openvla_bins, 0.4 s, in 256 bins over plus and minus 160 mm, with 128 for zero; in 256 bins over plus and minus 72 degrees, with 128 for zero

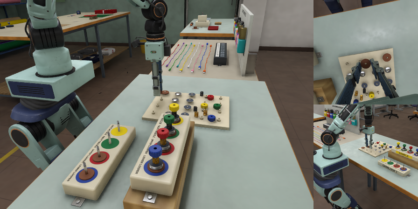R 5 -63 866, 5 89 46, 18 -46 87, 35. Base. Camera 1277, -3 -89 -46

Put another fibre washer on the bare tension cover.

96 142 59 128 130 129 55 128 128 128
